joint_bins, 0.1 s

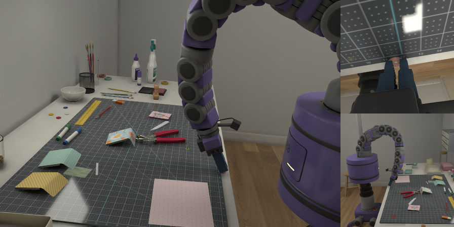R joints 33 22 -19 27 29 11 -29, 313 -145 23, -44 0 -90, 1 -100 0, 9. Torso joints 147. Base. Camera 436 741 524, 6 -93 -35, -99 -9 7

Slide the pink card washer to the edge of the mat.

127 128 129 128 128 128 127 26 128 128 128 128
